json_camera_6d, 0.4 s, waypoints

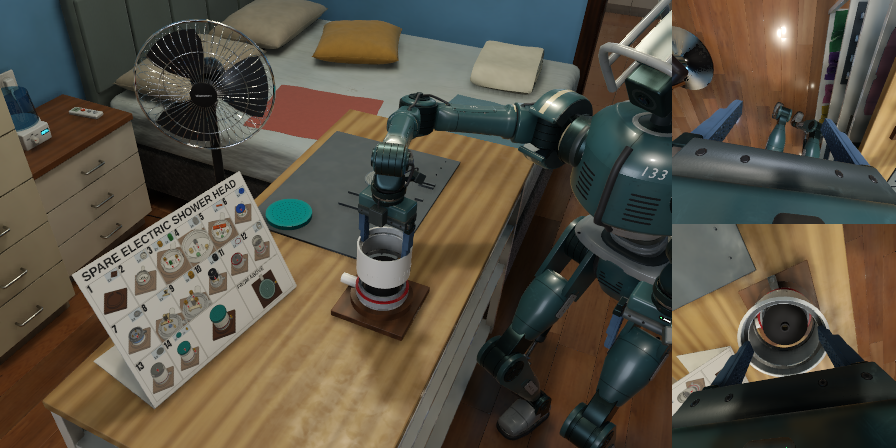R 102 42 1295, 0 79 62, 81 36 -46, 91. L 492 211 973, 0 79 61, -76 -39 51, 110. Base. Camera 1802, 0 -79 -61
{"right": {"position": [0.102, 0.042, 1.295], "rotation": [0.585, -0.499, 0.639, 0.811, 0.364, -0.458], "gripper": 0.091}, "left": {"position": [0.492, 0.211, 0.973], "rotation": [-0.646, 0.466, -0.605, -0.764, -0.394, 0.511], "gripper": 0.110}, "base": [0.000, 0.000, 0.000]}

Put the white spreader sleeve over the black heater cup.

{"right": {"position": [0.102, 0.062, 1.311], "rotation": [0.537, -0.520, 0.664, 0.843, 0.335, -0.420], "gripper": 0.100}, "left": {"position": [0.492, 0.211, 0.973], "rotation": [-0.652, 0.462, -0.601, -0.758, -0.399, 0.516], "gripper": 0.110}, "base": [0.000, 0.000, 0.000]}
